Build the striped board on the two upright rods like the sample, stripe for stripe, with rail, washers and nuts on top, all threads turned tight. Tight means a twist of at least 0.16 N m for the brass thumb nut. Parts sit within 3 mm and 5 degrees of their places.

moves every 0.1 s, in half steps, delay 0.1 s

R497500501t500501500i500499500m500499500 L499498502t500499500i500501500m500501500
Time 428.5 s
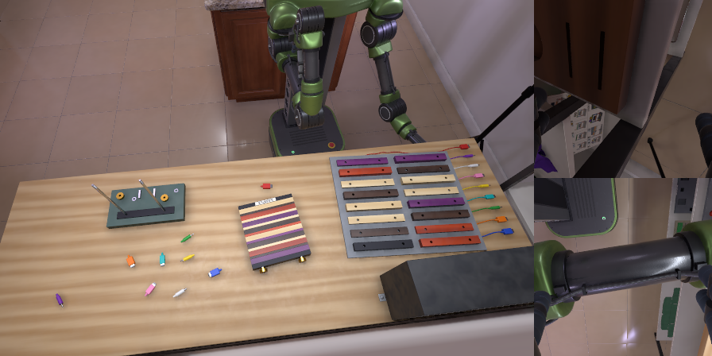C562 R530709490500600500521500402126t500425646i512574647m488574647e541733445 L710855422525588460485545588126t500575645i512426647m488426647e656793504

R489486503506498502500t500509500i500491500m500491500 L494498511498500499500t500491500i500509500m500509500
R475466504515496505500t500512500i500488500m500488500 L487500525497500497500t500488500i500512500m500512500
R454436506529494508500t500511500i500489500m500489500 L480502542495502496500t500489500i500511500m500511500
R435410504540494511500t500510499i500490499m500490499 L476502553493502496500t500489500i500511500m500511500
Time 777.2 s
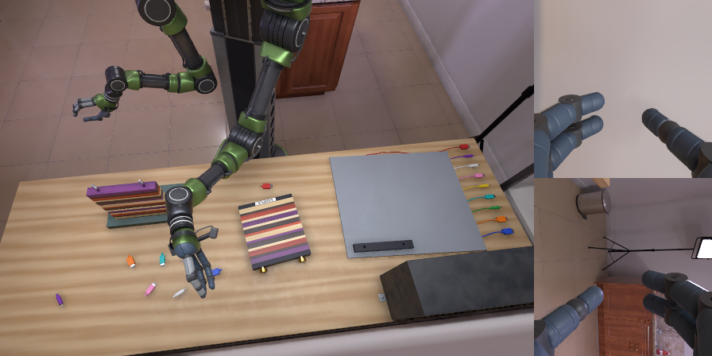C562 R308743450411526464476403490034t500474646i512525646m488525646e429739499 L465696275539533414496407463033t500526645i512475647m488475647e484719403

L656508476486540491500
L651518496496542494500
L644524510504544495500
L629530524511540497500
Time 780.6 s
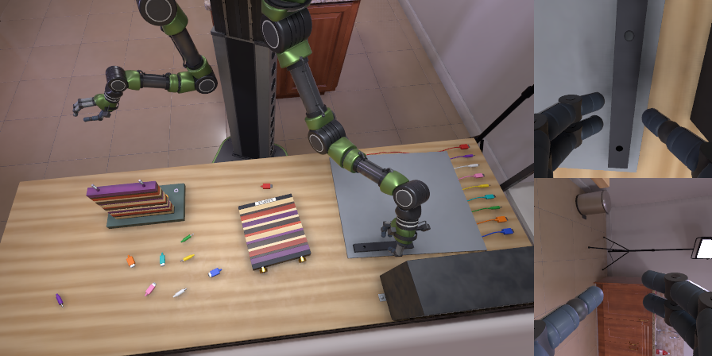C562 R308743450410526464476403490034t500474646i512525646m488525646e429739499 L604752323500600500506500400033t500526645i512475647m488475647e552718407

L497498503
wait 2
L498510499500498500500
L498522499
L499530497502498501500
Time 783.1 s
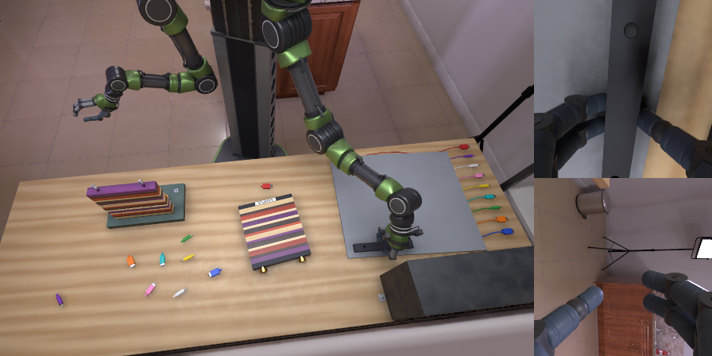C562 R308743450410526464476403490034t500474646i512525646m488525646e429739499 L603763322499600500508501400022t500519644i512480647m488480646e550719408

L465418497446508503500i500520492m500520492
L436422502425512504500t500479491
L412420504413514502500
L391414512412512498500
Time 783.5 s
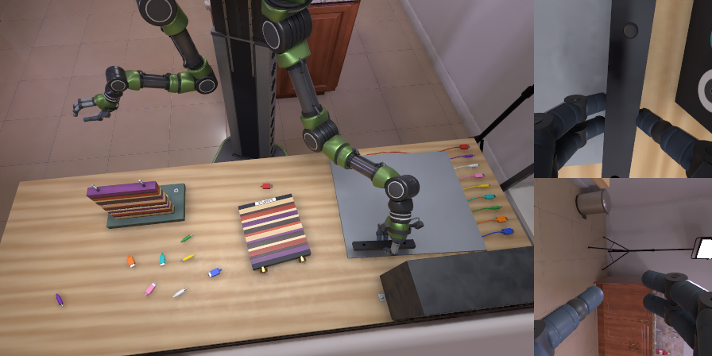C562 R308743450410526464476403490034t500474646i512525646m488525646e429739499 L598751320498597475504475403022t500519644i512480646m488480646e546726416

L380406517415508495500
L374402523424504494500t500480492m500520493
L372404529430502494500
L369408532439500492500i500520493
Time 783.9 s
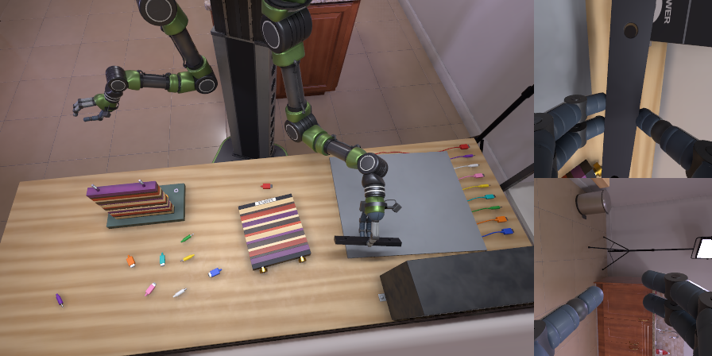C562 R308743450410526464476403490034t500474646i512525646m488525646e429739499 L579737321498573432498432427022t500519644i512480647m488480647e530738435

L367412533446498492500
L363418530454496491500
L360426529460496489500t500482492i500520492m500520492
L356436521467496485500
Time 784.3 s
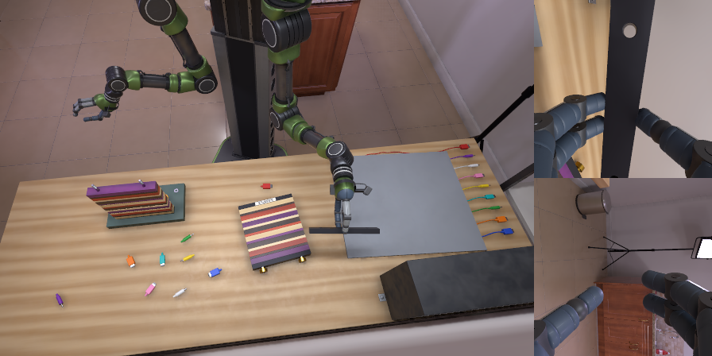C562 R308743450410526464476403490034t500474646i512525646m488525646e429739499 L556721325502547412494412453022t500518644i512479647m488479647e515741453

L351446516472496482500t500483493i500519493m500519493
L347456504477496480500
L346466495480496478500
L346472487482496479500t500484494
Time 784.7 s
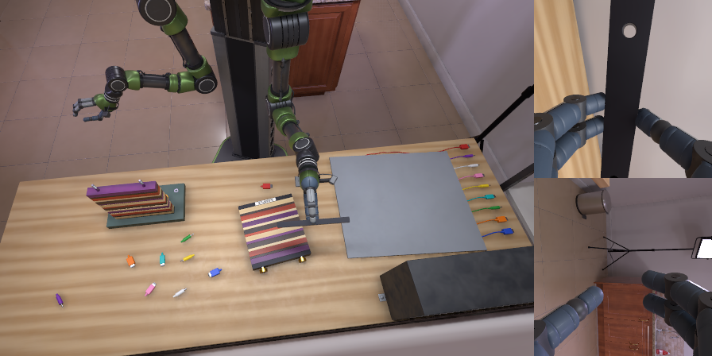C562 R308743450410526464476403490034t500474646i512525646m488525646e429739499 L531712327509530405486406469022t500518644i512479647m488479647e511741465

L348476481485494480500
L347474478487494483500
L345476478490494486500
L345474478492494491500
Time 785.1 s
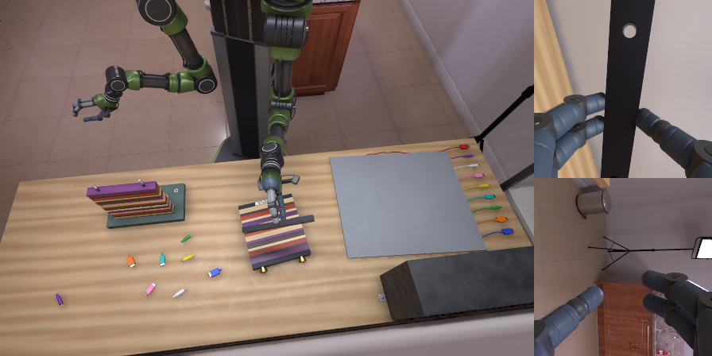C562 R308743450410526464476403490034t500474646i512525646m488525646e429739499 L504708323515520403475406477022t500518644i512479647m488479647e514741462

L344474480493492496500
L345474484497490503500
L344474488500490506500
L343474492508488513500
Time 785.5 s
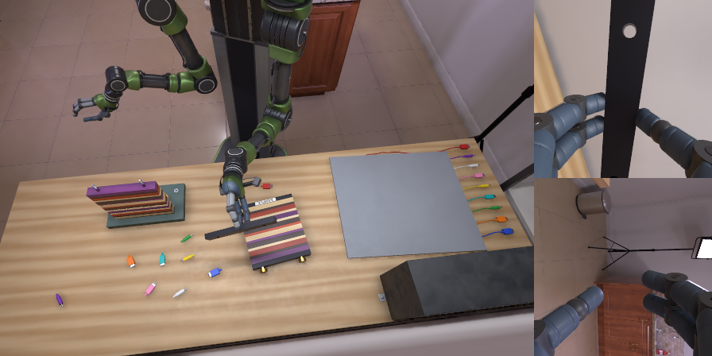C562 R308743450410526464476403490034t500474646i512525646m488525646e429739499 L478704319521515404473406479022t500518644i512479647m488479647e509741448

L341476495515486520500
L341478502525484525500
L342484506536482531500
L343488515549482535500
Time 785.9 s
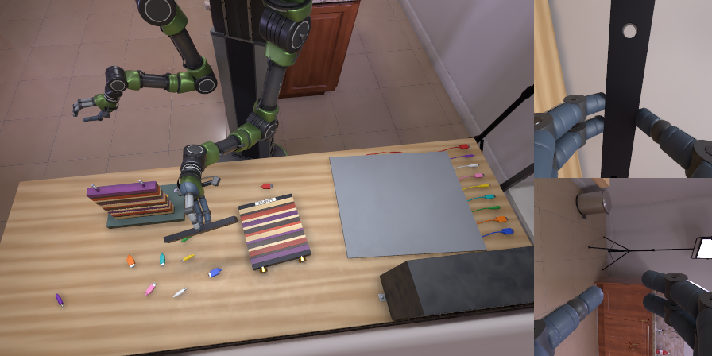C562 R308743450411526464476403490034t500474646i512525646m488525646e429739499 L447701317528528408488406468022t500518644i512479647m488479647e486733430

L346494524563484538500
L354494538576488538500
L365490550585494537500
L382480562590500534500
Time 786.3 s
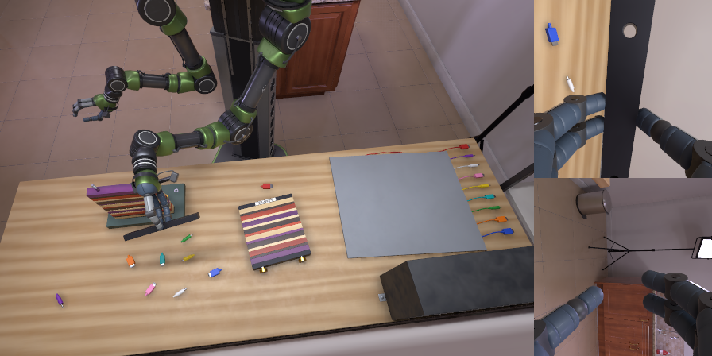C562 R307743450411526464476403490034t500474646i512525646m488525646e429739499 L423702320527560425509421440022t500518644i512479647m488479647e467721421

L396468571592506533500
L415454577589512530500
L429446580582516525500
L449448571565516520500
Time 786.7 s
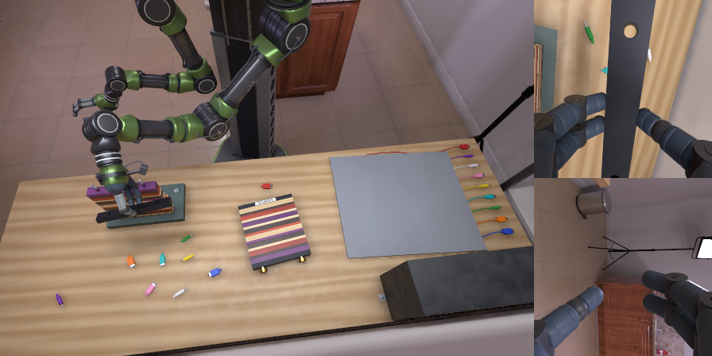C562 R307743450411526464476403490034t500474646i512525646m488525646e430739500 L403699332511594467519466408022t500519645i512479647m488479647e451701410

L462456557548514514500t500485494i500517493m500518493
L480472535527508509500
L492484516513504504500m500517493
Lt500484494i500516494
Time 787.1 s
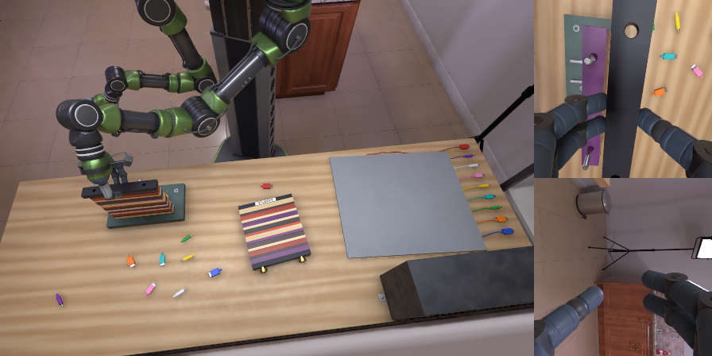C562 R307743450411526464476403490034t500474646i512525646m488525646e430739500 L394693344501600499513498401022t500519645i512480647m488480647e446689405

L504494501t500483494i500517494
Lt500482493
hold
hold
